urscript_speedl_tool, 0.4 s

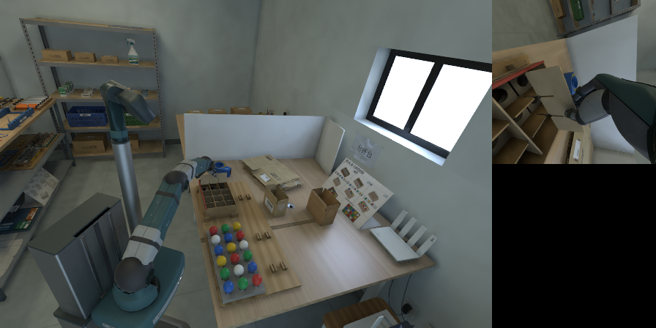R -114 848 1266, 47 85 24, -36 -7 93, 0, tips 15 40 124, 24 53 125, 6 53 125. Base. Camera 1761, 5 51 86, 100 -10 0

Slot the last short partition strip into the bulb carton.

speedl(in_tool([0.009, -0.001, 0.012, 0.00, 0.00, 0.00]), a=5)
rq_move(255)
set_thumb([0.000, 0.000, 0.000])
set_index([0.000, 0.000, 0.000])
set_middle([0.000, 0.000, 0.000])
set_base([0.000, 0.000, 0.000])
